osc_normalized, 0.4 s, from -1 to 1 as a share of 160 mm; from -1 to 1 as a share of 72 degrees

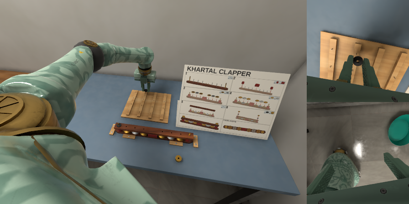R 47 -493 765, -1 0 -100, -72 -69 1, 110. L 535 506 879, 1 1 -100, 52 -85 -1, 21. Base. Head 43 46. Camera 116 56 1402, 51 48 -72, 68 -73 0

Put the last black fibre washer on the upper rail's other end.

[0.000, 0.000, 0.000, 0.000, 0.000, 0.000, -1.00, -0.139, -0.396, 0.102, 0.000, -0.003, -0.222, 1.00, 0.000, 0.000, 0.000, 0.000, 0.000]
